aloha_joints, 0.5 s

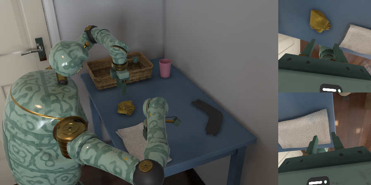R joints 111 64 -83 130 -117 113 -151, 430 -241 881, -1 8 -100, 2 -100 -8, 42. L joints 135 33 -93 119 -104 119 -134, 423 125 972, 0 12 -99, 2 -99 -12, 57. Torso joints 163. Base. Camera 66 -1083 1707, 30 80 -52, 93 -37 -5
[2.363, 0.572, -1.615, 2.081, -1.823, 2.076, -2.332, 0.52, 1.940, 1.112, -1.452, 2.270, -2.048, 1.972, -2.643, 0.38, 0.163, 0.000, 0.000, 0.000]

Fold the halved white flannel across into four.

[2.363, 0.571, -1.615, 2.080, -1.823, 2.076, -2.330, 0.52, 1.874, 1.123, -1.478, 2.288, -2.090, 1.906, -2.610, 0.38, 0.163, 0.000, 0.000, 0.000]
